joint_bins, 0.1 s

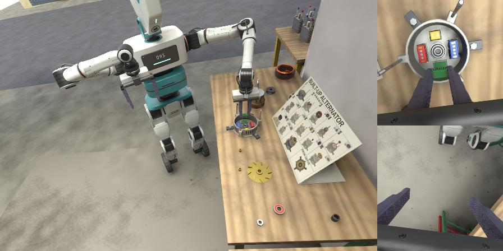R joints 119 46 -88 121 -61 98 -103, 332 -167 277, 0 0 -100, 0 100 0, 128. L joints 108 51 -125 92 -79 70 14, 492 319 65, 0 0 -100, -39 -92 0, 31. Torso joints 396. Base. Camera 1207 -165 887, -69 15 -71, 37 92 -16

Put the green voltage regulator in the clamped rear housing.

128 128 128 128 128 128 128 255 126 127 128 127 127 126 128 41 128 128 128 128
